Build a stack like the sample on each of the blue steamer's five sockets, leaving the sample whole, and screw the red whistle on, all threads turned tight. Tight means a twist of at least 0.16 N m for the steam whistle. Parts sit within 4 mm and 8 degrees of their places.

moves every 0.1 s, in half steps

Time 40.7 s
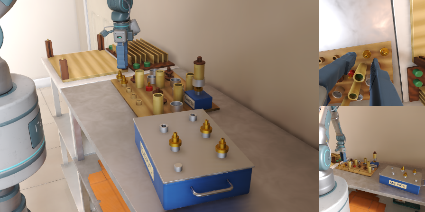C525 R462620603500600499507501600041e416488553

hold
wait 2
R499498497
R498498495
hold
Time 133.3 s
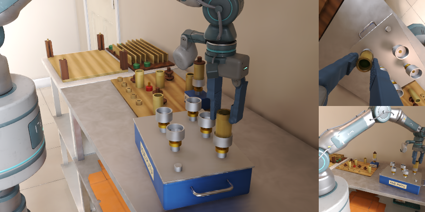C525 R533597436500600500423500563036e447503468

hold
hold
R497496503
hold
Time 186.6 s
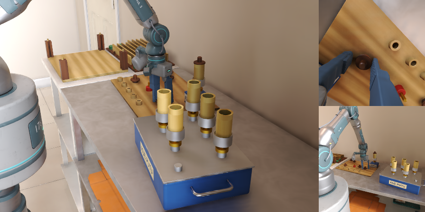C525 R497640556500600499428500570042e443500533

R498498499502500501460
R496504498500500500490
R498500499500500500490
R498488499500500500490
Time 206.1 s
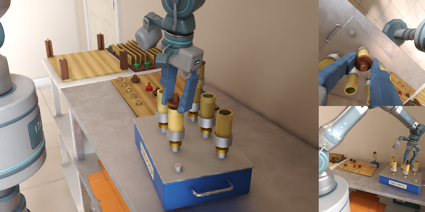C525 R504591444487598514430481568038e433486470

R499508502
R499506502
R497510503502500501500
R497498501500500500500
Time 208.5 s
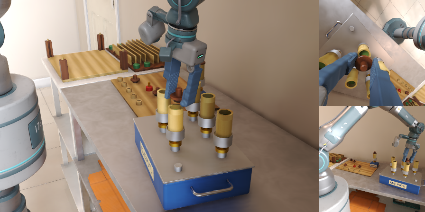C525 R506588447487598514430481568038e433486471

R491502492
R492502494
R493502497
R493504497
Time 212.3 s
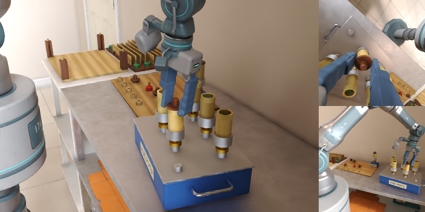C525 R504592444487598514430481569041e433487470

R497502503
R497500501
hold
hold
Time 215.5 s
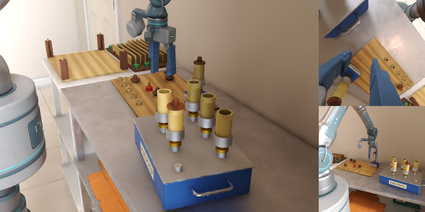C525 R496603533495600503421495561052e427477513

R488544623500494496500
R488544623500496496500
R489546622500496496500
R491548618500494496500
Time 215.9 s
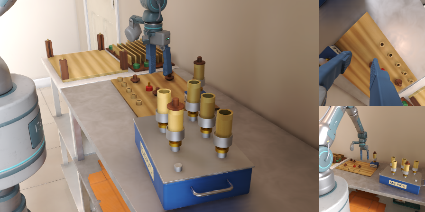C525 R494613560498600501419498558052e430484529

R492558595499496497500
R495566567501498498500
R498556534
R500538511
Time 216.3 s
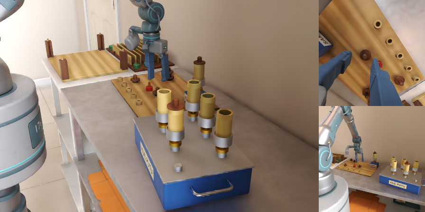C525 R492626576499600499417500556052e434494540

R500518500
R499504497501500498500
hold
hold
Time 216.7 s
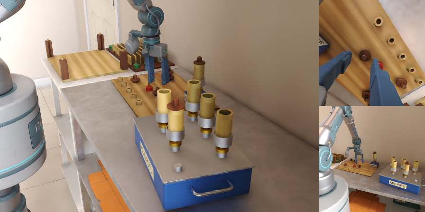C525 R492629576500600500417500556052e435495541

hold
hold
hold
R500498496
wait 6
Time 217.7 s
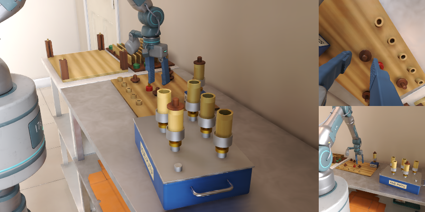C525 R493629576500600500417500556052e435495541

R497510497
R495526496
R497544497
R499550497
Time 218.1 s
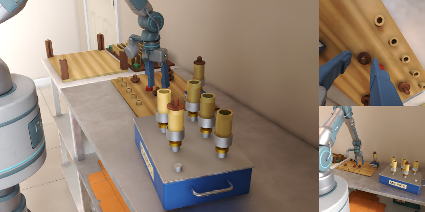C525 R492634576500600500417500556052e437499542

R499538497
R502518496
R502504496
hold
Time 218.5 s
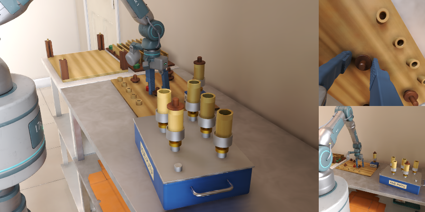C525 R493640575500600500417500556052e440502543

hold
R498498499500500500460
R498498499500500500460
R499496497500500500460
R499496497500500500460
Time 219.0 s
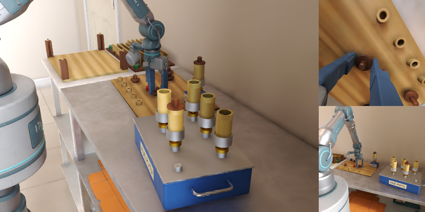C525 R493641575500600500417500556041e440503543

R499496497500500500490
R498498499500500500490
R498498499500500500490
hold
R497496497
hold
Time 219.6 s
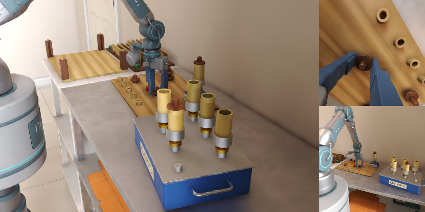C525 R493641575500600499417500556040e440503543

hold
hold
hold
R500478496
R499460487
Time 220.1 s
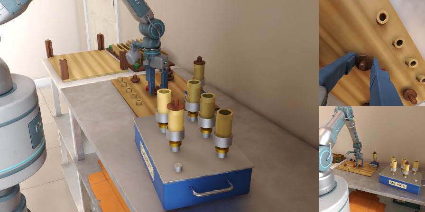C525 R493638575500600500417500556040e439502543

R501442452
R503438416
R505436391
R506438381500500500500
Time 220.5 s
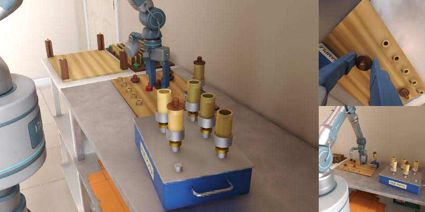C525 R494625556500600501417500556040e436491531

R505440376498500499500
R504440373
R504440373498500499500
R506440374
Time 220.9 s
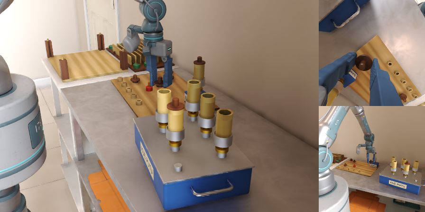C525 R496612529501600501417500556040e430480515

R508440375496500498500
R505440376
R505440376
R506440374498500499500
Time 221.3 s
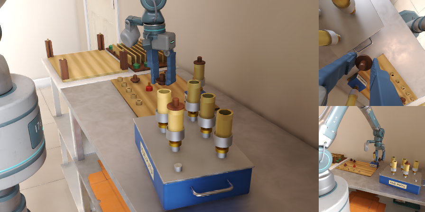C525 R497600503502600501417501556040e423474502

R508440375
R506442379496500498500
R506450389
R504460404
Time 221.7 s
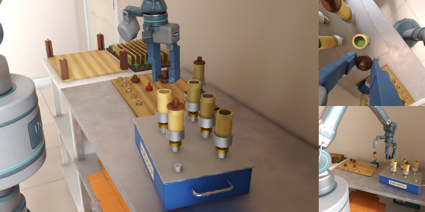C525 R499588478503600501417502556040e418471491

R503480432
R501500461
R500506485
hold
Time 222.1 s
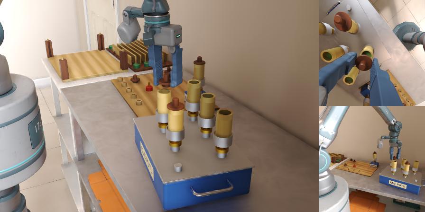C525 R500588470503600500417502556040e419472487

hold
hold
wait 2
R498496506
hold
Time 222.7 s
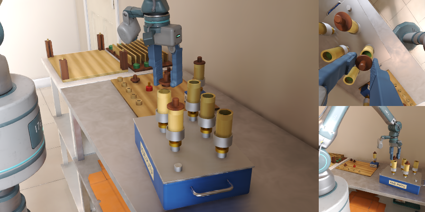C525 R500588470503600500417503556040e419472488

hold
hold
R497498501
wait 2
R493502495
R488506486
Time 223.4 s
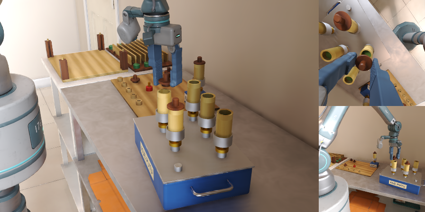C525 R499588470503600500417503556040e419472487

R488510486
R492512492
R494514498
R498514499
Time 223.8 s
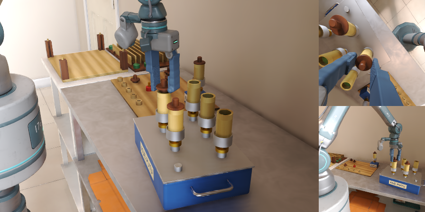C525 R498591468503600500417502556040e419472486

R497512501
R497510501
hold
hold
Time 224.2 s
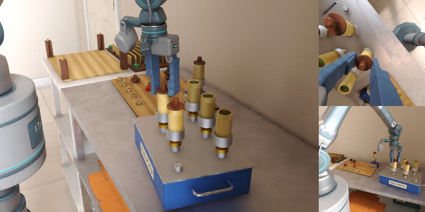C525 R498594467503600500417503556040e420473486

hold
R497500501500500500512
hold
hold
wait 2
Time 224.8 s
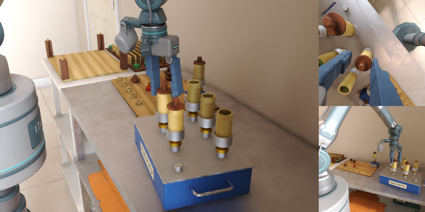C525 R498594467503600500417503556052e421473486

hold
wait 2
R497494503
R494490504
R494476504
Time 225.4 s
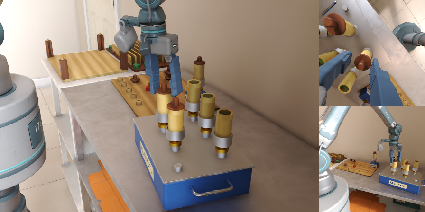C525 R497593468503600500417503556052e420473486

R498462506
R498448519
R499446539
R502470572
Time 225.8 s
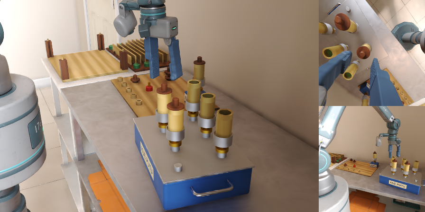C525 R497583473503600499417503556052e415469489

R505500605500502500500
R507524621
R505534624502502501500
R503536625
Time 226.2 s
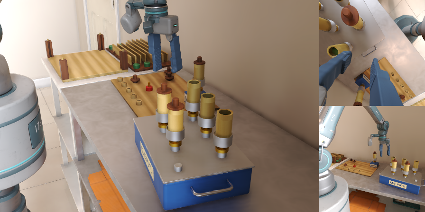C525 R499588499502600499418503558052e417470498

R505536624502502501500
R505536624502502501500
R505538624503502499500
R503538625503502499500
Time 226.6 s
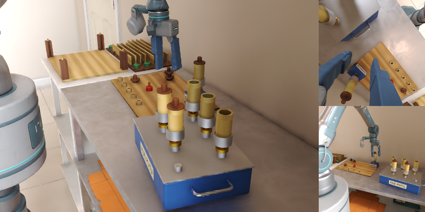C525 R500597526502600499419502559052e423474509

R505536624502502501500
R505536624504502502500
R505538624
R506538622503502499500
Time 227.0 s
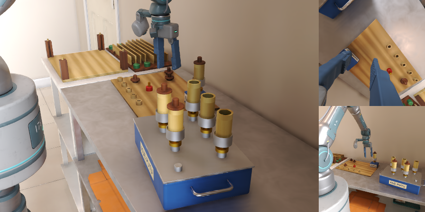C525 R502605553501600499420501560052e429482523

R506536622
R505536624502502501500
R505538624
R506538622504502500500
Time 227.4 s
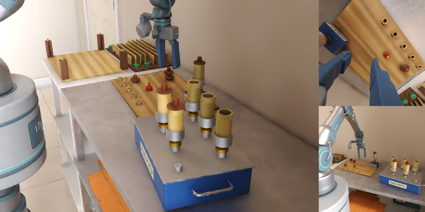C525 R503614581500600498421501561052e435494538

R507536621504502500500
R507536621
R507538621503502499500
R504536606
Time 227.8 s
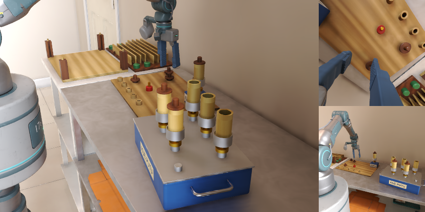C525 R505622607500600499422501563052e438510553

R504534587503502499500
R504530556
R502526527
R501514507
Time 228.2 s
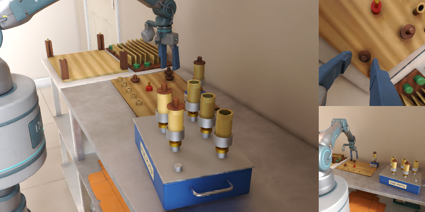C525 R505629618500600499423501563052e439523561

hold
hold
hold
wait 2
R498496495
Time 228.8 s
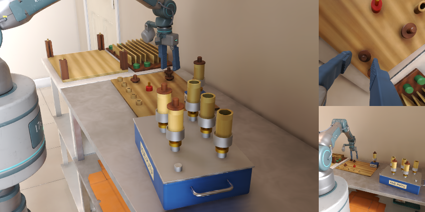C525 R506629618500600500423500563052e440524561

R499496493
hold
hold
hold
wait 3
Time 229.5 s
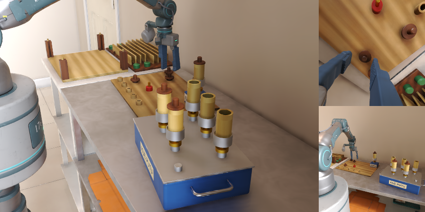C525 R506629618500600500423500563052e440523561

R498510499
R497524501
R498542499
R499546497
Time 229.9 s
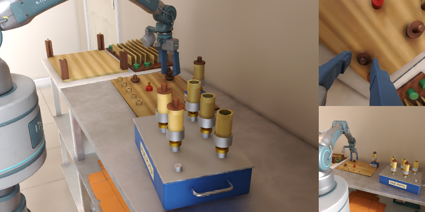C525 R506636618500600500423500563052e440527562

R500536496
R502518496
R500504496500500500500
hold
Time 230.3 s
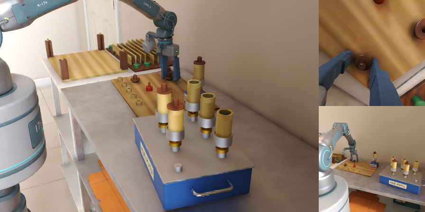C525 R506641617500600500423500563052e442531563

R499496497
hold
R499496497500500500460
R498496499500500500460
R496496498500500500460
R496498498500500500460
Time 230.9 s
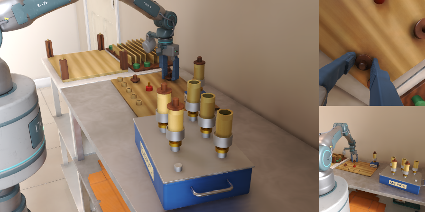C525 R506641618500600499423500563040e442531563

R497496497500500500490
R499496497502500501490
R499496497503500499490
hold
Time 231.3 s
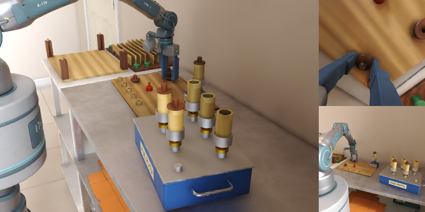C525 R506641617500600500423500563040e442531562

hold
hold
hold
hold
R497480497
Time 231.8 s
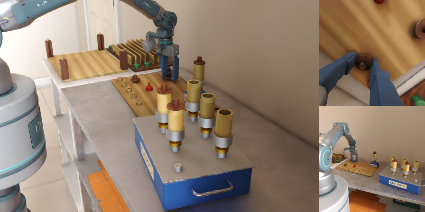C525 R506640617500600500423500563040e442530562

R497458497
R498424490
R501400478
R504388454
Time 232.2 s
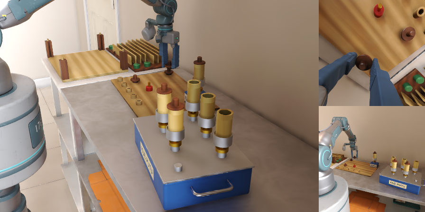C525 R506626616501600501423500563040e439520559

R505396428497500501500
R507412407
R510430391
R512446381
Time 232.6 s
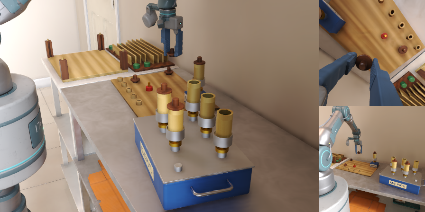C525 R509606594501600500423500563040e437502547

R512456377
R512466375
R513472373
R514474371
